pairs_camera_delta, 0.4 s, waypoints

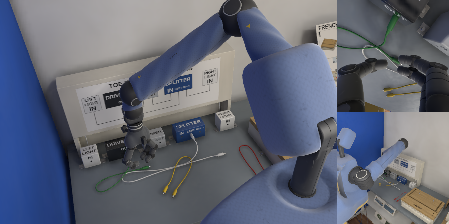R -112 210 1330, 8 84 54, 70 -43 56, 23, tips 0 -23 158, 15 22 160, -15 22 160. Base. Camera 1030, -6 -78 -63

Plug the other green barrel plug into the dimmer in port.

position x=+0 y=+3 z=+3 rotation rx=-3.3 ry=-25.7 rz=-16.3 grip=+1 thumb thumb_x=+0 thumb_y=-1 thumb_z=+0 index index_x=+0 index_y=+0 index_z=+0 middle middle_x=+0 middle_y=+1 middle_z=+0 | base forward=+1 left=+0 turn_left=+0.0
